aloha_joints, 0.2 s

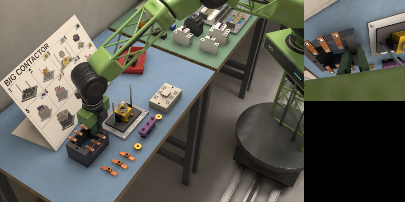R joints -11 56 66 0 57 63, 1053 194 44, 0 0 -100, -79 -62 0, 16. Torso joints 629. Base. Camera 1154 1017 1024, -24 -66 -71, -94 34 1
[-0.193, 0.982, 1.158, -0.001, 1.003, 1.097, 0.16, 0.629, 0.000, 0.000, 0.000]

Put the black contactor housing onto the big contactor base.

[-0.193, 0.970, 1.154, -0.002, 1.019, 1.097, 0.00, 0.630, 0.000, 0.000, 0.000]
